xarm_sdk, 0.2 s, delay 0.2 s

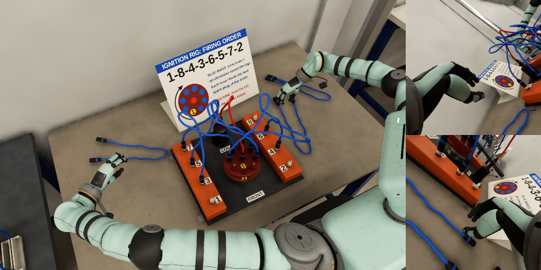R 611 -192 82, 0 -1 -100, 18 98 -1, 22, tips 12 22 104, 20 57 106, 5 57 105. L 523 513 241, 49 -57 -66, -40 52 -75, 22, tips 13 -22 105, 20 -57 105, 5 -57 105. Base. Camera 4 460 1052, 52 -22 -83, -43 -90 -3
right.set_servo_cartesian([610.9, -192.1, 82.1, -179.5, 0.0, 169.7])
right.set_gripper_position(233)
right.move_thumb(12.2, 22.2, 104.4)
right.move_index(19.6, 57.0, 105.7)
right.move_middle(5.3, 56.9, 105.0)
left.set_servo_cartesian([523.2, 512.8, 240.8, -131.2, 1.8, -140.5])
left.set_gripper_position(234)
left.move_thumb(13.0, -22.3, 104.9)
left.move_index(19.8, -57.0, 105.4)
left.move_middle(5.4, -57.1, 105.4)
base.move(0.0, 0.0, 0.0)

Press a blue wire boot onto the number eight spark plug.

right.set_servo_cartesian([611.0, -191.6, 83.9, -179.5, 0.1, 169.6])
right.set_gripper_position(237)
right.move_thumb(12.6, 21.5, 103.7)
left.set_servo_cartesian([522.9, 512.6, 241.7, -131.2, 1.7, -140.5])
left.move_thumb(13.1, -22.2, 104.9)
left.move_index(20.0, -56.7, 105.9)
left.move_middle(5.3, -57.2, 105.2)
